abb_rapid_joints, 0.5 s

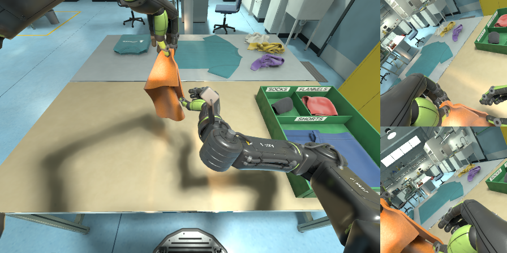R joints 55 23 -71 134 -11 -98 147, 471 7 1134, 67 69 -29, 72 -70 0, 25, tips 15 27 124, 21 66 125, 4 68 125, -12 68 122, -28 70 109. L joints 110 30 -76 95 85 -84 42, 505 58 1250, -1 0 -100, -91 42 0, 0, tips 16 -45 121, 21 -60 126, 4 -56 125, -12 -51 122, -27 -53 110. Torso joints 474. Base. Head 0 50. Camera 101 0 1438, 64 0 -77, 0 -100 0
T_ROB_R: MoveAbsJ [54.8,23.2,-70.5,133.6,-10.8,-97.6,146.8], vmax, fine, tool0;
T_ROB_R: g_MoveTo 24.9;
T_ROB_R: Set_thumb [15.2,27.0,123.9];
T_ROB_R: Set_index [21.0,66.4,125.4];
T_ROB_R: Set_middle [3.9,67.6,125.2];
T_ROB_R: Set_ring [-12.3,67.9,121.8];
T_ROB_R: Set_little [-27.9,69.7,109.4];
T_ROB_L: MoveAbsJ [109.6,30.4,-75.9,94.8,84.7,-84.5,42.2], vmax, fine, tool0;
T_ROB_L: g_MoveTo 0.0;
T_ROB_L: Set_thumb [15.6,-45.1,121.4];
T_ROB_L: Set_index [21.1,-59.8,125.8];
T_ROB_L: Set_middle [4.0,-56.0,124.7];
T_ROB_L: Set_ring [-12.5,-50.8,121.9];
T_ROB_L: Set_little [-27.3,-53.1,109.5];
Set_torso [474.2];
Set_base [0.0,0.0,0.0];
Set_head [0.1,50.0];

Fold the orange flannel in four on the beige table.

T_ROB_R: MoveAbsJ [55.6,22.9,-70.4,129.1,-9.7,-92.8,147.7], vmax, fine, tool0;
T_ROB_R: g_MoveTo 19.7;
T_ROB_R: Set_thumb [15.3,28.7,124.5];
T_ROB_R: Set_index [21.0,65.6,125.9];
T_ROB_R: Set_middle [4.1,65.0,125.7];
T_ROB_R: Set_ring [-12.3,66.0,121.8];
T_ROB_R: Set_little [-27.9,67.9,109.4];
T_ROB_L: MoveAbsJ [109.6,30.4,-75.9,94.8,84.6,-84.5,42.3], vmax, fine, tool0;
T_ROB_L: Set_thumb [20.0,-71.7,106.2];
T_ROB_L: Set_index [19.8,-38.0,116.6];
T_ROB_L: Set_middle [4.6,-47.2,120.1];
T_ROB_L: Set_little [-27.2,-53.1,109.5];
